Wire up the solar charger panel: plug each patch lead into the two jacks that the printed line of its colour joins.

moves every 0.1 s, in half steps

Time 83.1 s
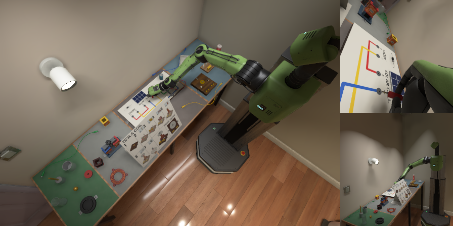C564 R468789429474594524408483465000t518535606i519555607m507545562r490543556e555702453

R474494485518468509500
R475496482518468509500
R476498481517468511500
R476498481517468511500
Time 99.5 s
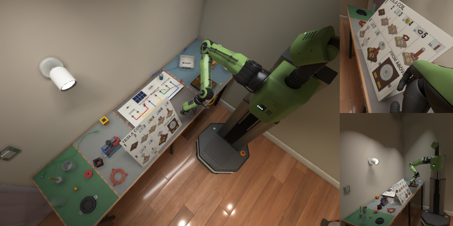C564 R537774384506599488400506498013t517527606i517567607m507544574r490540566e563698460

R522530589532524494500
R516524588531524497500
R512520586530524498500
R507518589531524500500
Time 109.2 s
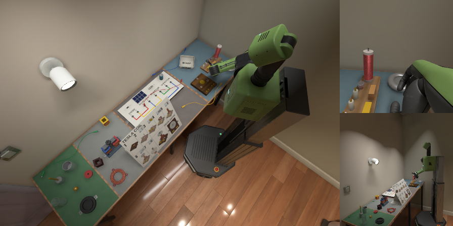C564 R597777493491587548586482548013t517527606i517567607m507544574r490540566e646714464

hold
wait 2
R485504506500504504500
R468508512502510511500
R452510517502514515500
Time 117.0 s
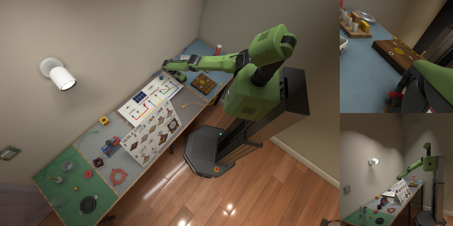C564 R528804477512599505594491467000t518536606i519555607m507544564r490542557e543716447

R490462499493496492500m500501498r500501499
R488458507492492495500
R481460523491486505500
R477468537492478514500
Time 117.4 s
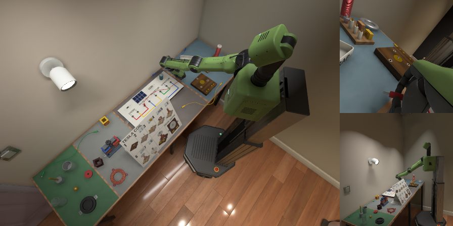C564 R525796480511599500596489475000t518536606i519555607m507545563r490543556e546719447

R475476540492474518500
R479486535492470518500
R478492529495468519500
R481496523494466517500
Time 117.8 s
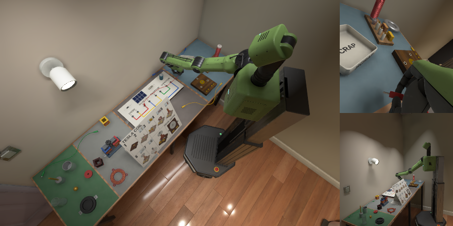C564 R520794486498600497600502496000t518536606i519555607m507545563r490543556e551723449

R483496519496466516500
R484496516496466516500
R485496514496466514500
R484496512496466514500
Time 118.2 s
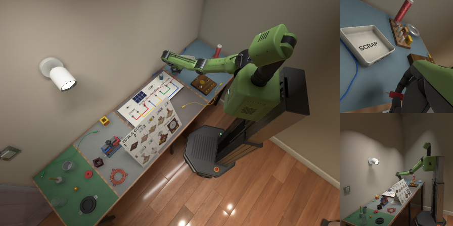C564 R516793490489599492597513521000t518536606i519555607m507545563r490543556e557727450

R484494512499464514500
R487492513501464513500
R487490513501464513500
R487490513502464511500
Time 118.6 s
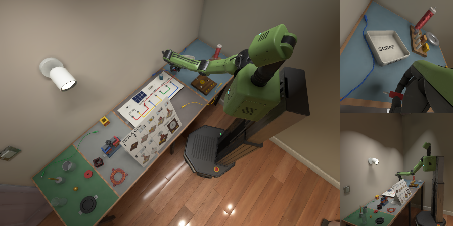C564 R513791492482598488587521545000t518536606i519555607m507545563r490543556e563731450

R485488511502464511500
R486486508503464510500
R486486508505464509500
R489484509505464509500
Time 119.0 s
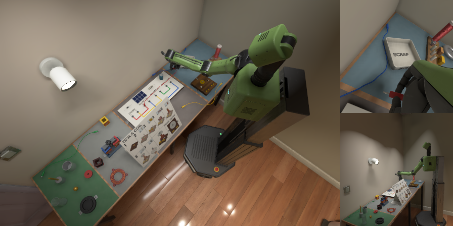C564 R510788494479597485571525566000t518536606i519555607m507545563r490543556e568733451

R486482508507464508500
R488482507507464508500
R489480504509464507500
R490478503509464507500
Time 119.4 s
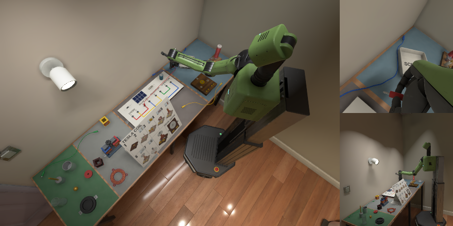C564 R508784495479597485550524583000t518536606i519555607m507545563r490543556e573735452

R490476503510464506500
R492476502510464506500
R491476501511464503500
R493476500511466503500
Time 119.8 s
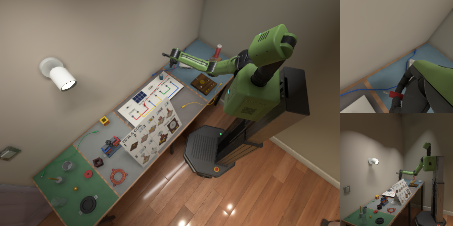C564 R506779496480597487526518595000t518536606i519555607m507545563r490543556e579737453

R494474501513466502500
R496474500514466501500
R495476499513470502500
R495480499510476501500
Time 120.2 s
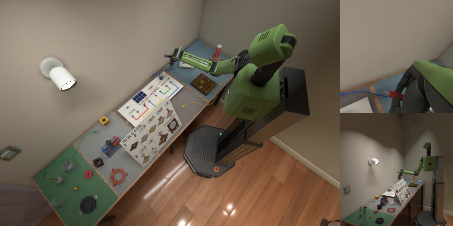C564 R505774496481598492504509600000t518536606i519555607m507545563r490543556e584737454

R497488499507486500500
hold
hold
hold
B500500504
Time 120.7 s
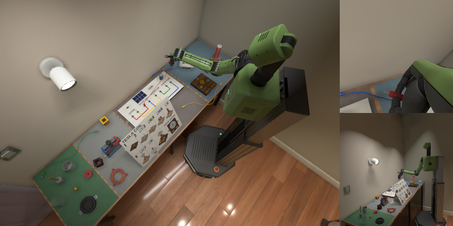C564 R505773496481598493499507600000t518536606i519555607m507545563r490543556e585737454

B499500514
B498500530
R496500498 B496500547
B495500560
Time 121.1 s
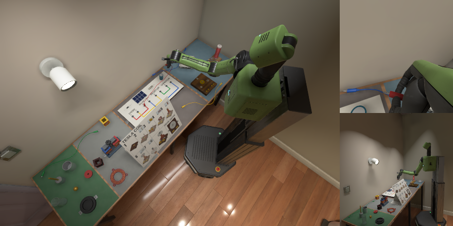C564 R496773488482598492492507599000t518536606i519555607m507545563r490543556e579737452

R498498496 B495500569
R499498498499500498500 B495500573
B495500574
B494500571
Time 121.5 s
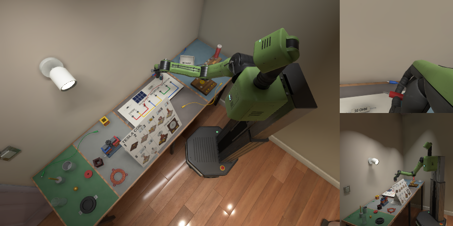C564 R474773462485598488472508596000t518536606i519555607m507545563r490543556e563737443

B495500565
B496500554
R502500500 B497500541
B498500525
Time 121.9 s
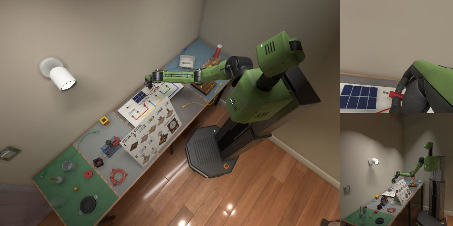C564 R462773438487598486457508590000t518536606i519555607m507545563r490543556e552737435

R500500502
R502500504500500502500
hold
hold
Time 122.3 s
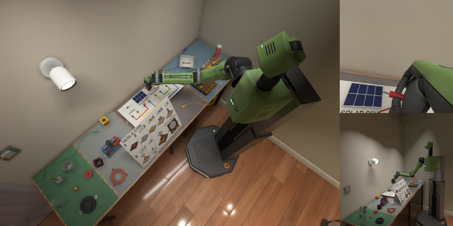C564 R461773436487598486455507589000t518536606i519555607m507545563r490543556e552737434

hold
R497504508504492502500
R495508518510482505500
R496512526515474507500
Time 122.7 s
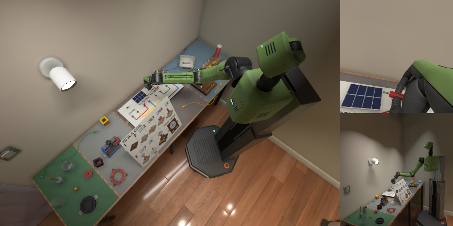C564 R461774438486598488450503587000t518536606i519555607m507545563r490543556e553737436

R494512529517470509500
R494510529519468509500
R494510529519468509500
R496510528519470509500
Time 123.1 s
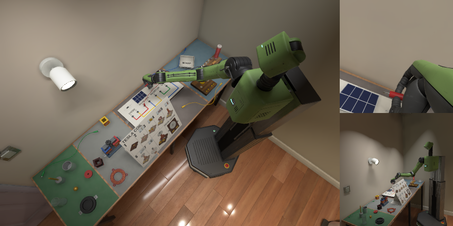C564 R460776443482598496434492575000t518536606i519555607m507545563r490543556e559737441

R498508526519470507500
R500506526521468507500
R500506524521468507500
R502506524521470507500
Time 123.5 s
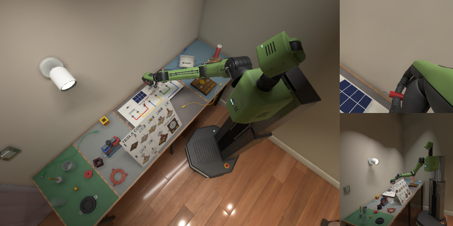C564 R459778450477597507419477554000t518536606i519555607m507545563r490543556e564735447

R502504524521470507500
R504504524521470507500
R506504522523470506500
R505502520523470506500
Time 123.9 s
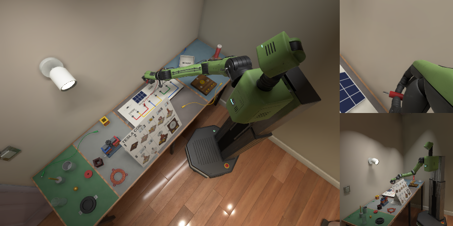C564 R459779455470594515411467531000t518536606i519555607m507545563r490543556e568732452

R505502520523470506500
R507502520522470504500
R509500517522470504500
R511500517523470506500
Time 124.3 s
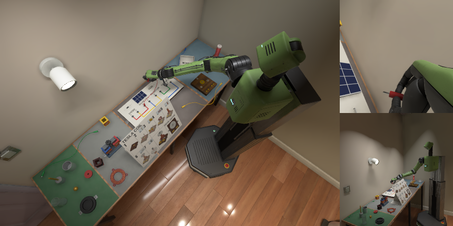C564 R460779460463590523408460505000t518536606i519555607m507545563r490543556e572729457

R511500517523470506500
R511498517523470506500
R513498515522472504500
R515498515522472504500
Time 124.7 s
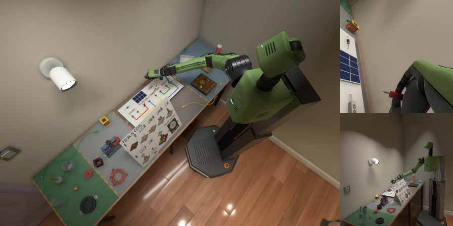C564 R462778463454584528412458479000t518536606i519555607m507545563r490543556e575724462

R515496515523470506500
R517496515523470506500
R519496515520470505500
R519496513521470507500
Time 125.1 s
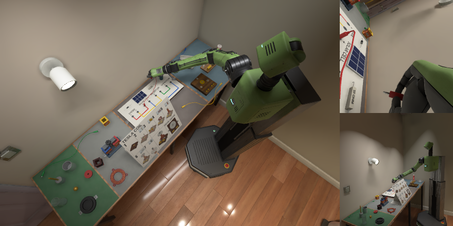C564 R465777466444577530421460454000t518536606i519555607m507545563r490543556e578720467

R521494512523470506500
R521494512523470506500
R523492512521470507500
R525492512521470507500
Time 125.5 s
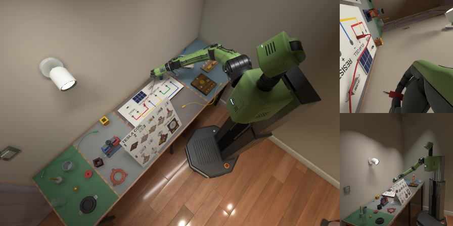C564 R469776469435570529433465434000t518536606i519555607m507545563r490543556e579714470

R525490512521470507500
R525490512521470507500
R527490512521470507500
R527488512521470507500
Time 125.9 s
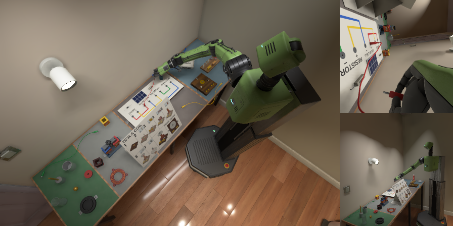C564 R474774471425562523453475415000t518536606i519555607m507545563r490543556e580708474

R529488510519470507500
R527488508515472507500
R523490506513478507500
R512494505508486503500
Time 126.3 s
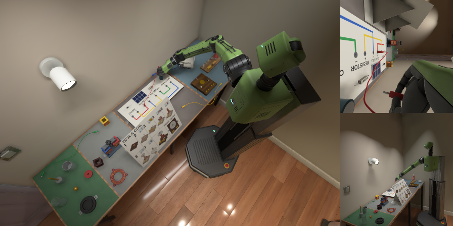C564 R479771473418556514472483405000t518536606i519555607m507545563r490543556e580703476

hold
hold
R500500498
hold
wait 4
